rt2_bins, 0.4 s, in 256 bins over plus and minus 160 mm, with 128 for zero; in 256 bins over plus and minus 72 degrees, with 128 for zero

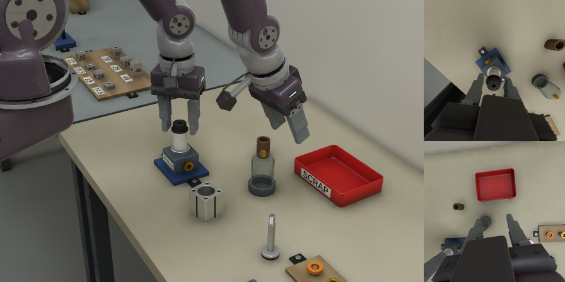R 509 -305 1010, 39 -10 -92, -25 -97 0, 53. L 462 -81 955, 1 -1 -100, 40 -91 1, 46. Base. Camera -362 -850 1587, 66 55 -51, 64 -77 0

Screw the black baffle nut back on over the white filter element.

0 128 128 128 128 128 128 110 128 128 128 128 128 126 255 128 128 128
